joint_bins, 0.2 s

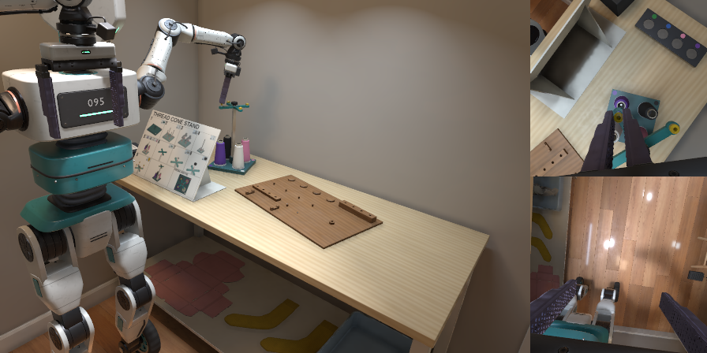R joints 150 28 -122 87 -40 97 -133, 410 -162 458, 0 0 -100, 0 -100 0, 128. L joints 40 142 -77 73 -52 94 -22, -32 689 327, -15 -16 -98, -70 71 0, 14. Torso joints 399. Base. Camera 1185 -557 701, -56 73 -39, 78 63 6

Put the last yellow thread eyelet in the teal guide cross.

128 128 128 128 128 128 128 255 129 128 127 129 128 127 128 0 128 128 128 128
